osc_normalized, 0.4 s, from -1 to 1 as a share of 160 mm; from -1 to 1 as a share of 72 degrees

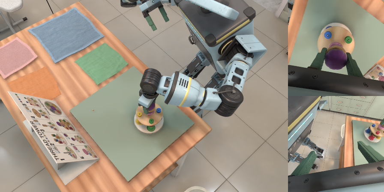R 326 -61 275, -21 74 -64, 83 48 28, 110. L 552 284 169, 0 0 -100, 84 54 0, 49. Base. Camera 816 772 1202, -22 -46 -86, -90 43 0

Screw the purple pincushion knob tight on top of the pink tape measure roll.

[0.000, 0.000, 0.000, 0.000, 0.000, 0.000, -1.00, 0.000, 0.000, -0.014, 0.000, 0.000, -0.079, 0.27, 0.000, 0.000, 0.000]
